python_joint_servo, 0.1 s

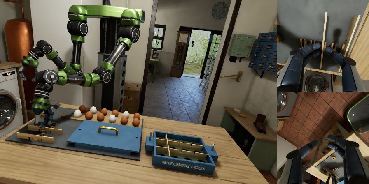R joints 5 1 137 -22 -93 -161, 468 -304 179, 11 -8 -99, -82 56 -14, 25, tips 0 -22 145, 12 20 146, -12 20 146. L joints -18 35 67 -18 -73 -148, 686 49 55, -10 -2 -99, 97 22 -11, 14, tips 0 16 146, 12 -15 146, -12 -15 147. Torso joints 599. Base. Camera 1198 645 501, -92 -25 -32, -30 95 12
right.servo_j([0.083, 0.011, 2.385, -0.376, -1.620, -2.802])
right.gripper.move(0.025)
right.move_thumb(0.000, -0.022, 0.145)
right.move_index(0.012, 0.020, 0.146)
right.move_middle(-0.012, 0.020, 0.146)
left.servo_j([-0.317, 0.604, 1.172, -0.310, -1.266, -2.583])
left.gripper.move(0.014)
left.move_thumb(0.000, 0.016, 0.146)
left.move_index(0.012, -0.015, 0.146)
left.move_middle(-0.012, -0.015, 0.147)
torso.move(0.599)
base.move(0.000, 0.000, 0.000)

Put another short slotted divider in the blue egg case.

right.move_index(0.012, 0.021, 0.146)
right.move_middle(-0.012, 0.021, 0.146)
left.servo_j([-0.319, 0.601, 1.135, -0.315, -1.226, -2.566])
left.move_middle(-0.012, -0.014, 0.147)
